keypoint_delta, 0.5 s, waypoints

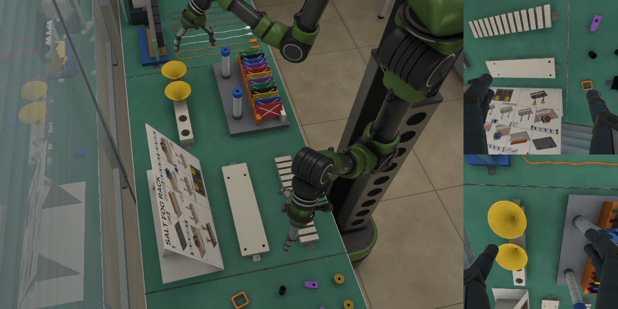R -141 1088 1240, -4 100 -2, 94 4 33, 122, tips 0 -70 146, 12 69 147, -12 69 146. L 144 1036 494, -16 96 23, -1 23 -97, 126, tips 0 75 145, 12 -74 147, -12 -74 147. Base. Camera 1299, 0 83 56, 100 0 0

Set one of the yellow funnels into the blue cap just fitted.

R436549492479484485471514497t500500500i500500500m500500500 L500500500499500500499500500 B500500500
